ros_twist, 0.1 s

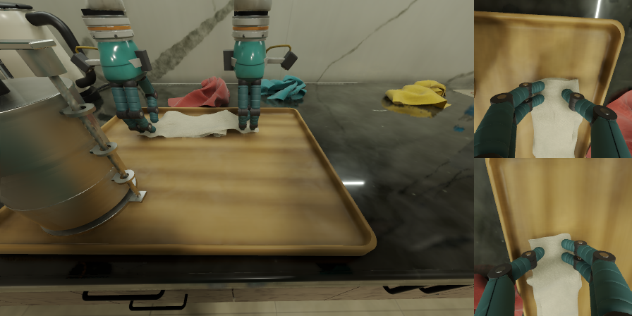R 521 -24 874, -1 -1 -100, -100 0 1, 26, tips 0 -22 145, 12 21 147, -12 21 146. L 509 195 875, -1 -1 -100, 100 0 -1, 26, tips 0 22 146, 12 -21 146, -12 -21 147. Base. Head 0 42. Camera 192 0 1051, 74 0 -67, 0 -100 0

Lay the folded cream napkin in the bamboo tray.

right_twist: {linear: {x: -0.001, y: 0.001, z: -0.018}, angular: {x: 0.00, y: 0.00, z: 0.00}}
right_gripper: {position: 0.026}
right_thumb: {thumb_x: 0.000, thumb_y: 0.000, thumb_z: 0.000}
right_index: {index_x: 0.000, index_y: 0.000, index_z: 0.000}
right_middle: {middle_x: 0.000, middle_y: 0.000, middle_z: 0.000}
left_twist: {linear: {x: 0.000, y: -0.001, z: -0.009}, angular: {x: 0.00, y: 0.00, z: 0.00}}
left_gripper: {position: 0.026}
left_thumb: {thumb_x: 0.000, thumb_y: 0.000, thumb_z: 0.000}
left_index: {index_x: 0.000, index_y: 0.000, index_z: 0.000}
left_middle: {middle_x: 0.000, middle_y: 0.000, middle_z: 0.000}
cmd_vel: {linear: {x: 0.000, y: 0.000}, angular: {z: 0.00}}
head: {pan: 0.00, tilt: 0.00}
